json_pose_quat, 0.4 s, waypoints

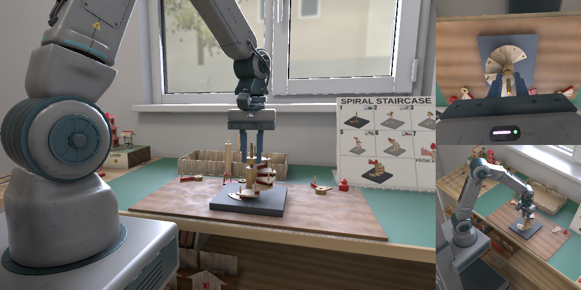R 430 -209 121, 0 0 -100, -6 100 0, 25. Base. Camera -253 -332 272, 94 29 -17, 29 -96 -1
{"arm": {"position": [0.430, -0.209, 0.121], "rotation": [0.001, -0.028, 1.000, 0.000], "gripper": 0.025}, "base": [0.000, 0.000, 0.000]}

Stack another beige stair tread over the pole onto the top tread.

{"arm": {"position": [0.430, -0.209, 0.109], "rotation": [0.002, -0.028, 1.000, 0.000], "gripper": 0.014}}
